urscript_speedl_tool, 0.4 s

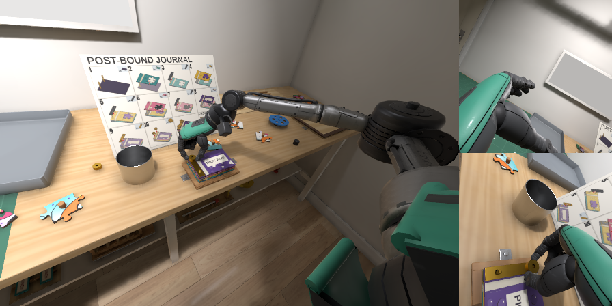R -59 386 416, 1 100 -2, -100 1 4, 10, tips 15 30 124, 16 64 125, 7 45 69, -10 42 62, -21 40 56. L -469 153 -114, 17 14 98, 89 41 -21, 96, tips 15 12 123, 21 -106 124, 4 -106 125, -13 -107 122, -28 -104 102. Base. Head -37 29. Camera 439, 10 64 76, 99 -15 0

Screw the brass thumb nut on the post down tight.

speedl(in_tool([0.000, 0.000, 0.000, 0.00, 0.00, 0.00]), a=5) # right
rq_move(216) # right
set_thumb([-0.003, 0.001, 0.002]) # right
set_index([0.000, 0.000, 0.000]) # right
set_middle([0.000, -0.002, 0.012]) # right
set_ring([0.000, -0.005, 0.011]) # right
set_little([0.000, -0.005, 0.009]) # right
speedl(in_tool([0.000, 0.000, 0.000, 0.00, 0.00, 0.00]), a=5) # left
rq_move(0) # left
set_thumb([0.000, 0.000, 0.000]) # left
set_index([0.000, 0.000, 0.000]) # left
set_middle([0.000, 0.000, 0.000]) # left
set_ring([0.000, 0.000, 0.000]) # left
set_little([0.000, 0.000, 0.000]) # left
set_base([0.000, 0.000, 0.000])
set_head([0.00, 0.00])
